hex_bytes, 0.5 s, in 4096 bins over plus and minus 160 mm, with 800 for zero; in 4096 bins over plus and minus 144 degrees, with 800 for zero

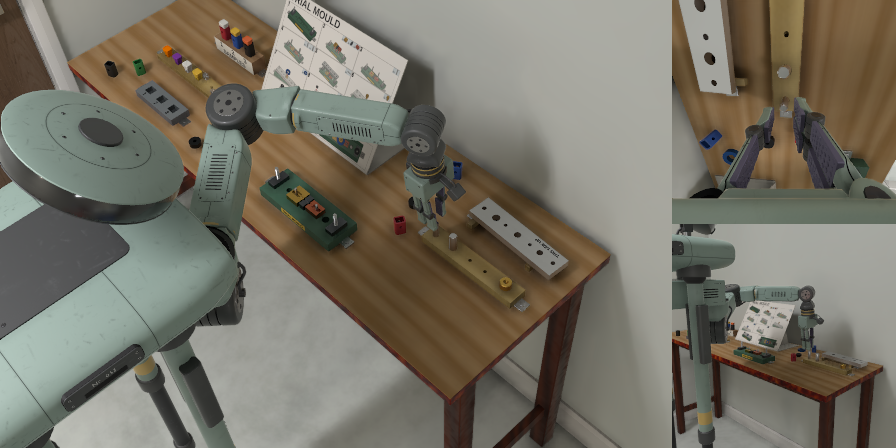R 74 1347 1150, 7 100 5, -75 9 -66, 25. Base. Camera 1437, -7 76 64, 100 9 0

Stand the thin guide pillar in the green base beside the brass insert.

8067EE9737CB7F7801CAA800800800
